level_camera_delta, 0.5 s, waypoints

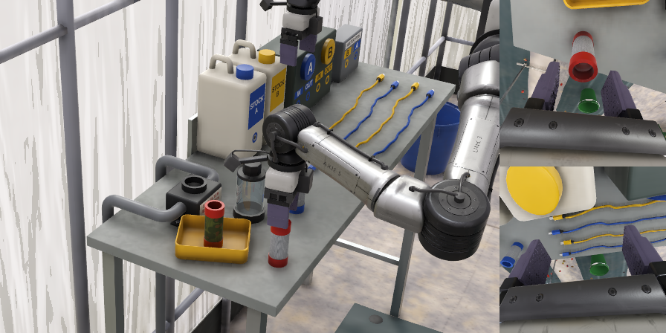R 152 719 1821, 0 100 0, 47 0 88, 94. L 107 832 1306, 0 100 0, 30 0 95, 56. Camera 948, 3 49 87, 100 -5 0

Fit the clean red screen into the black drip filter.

R500500500 L500533501
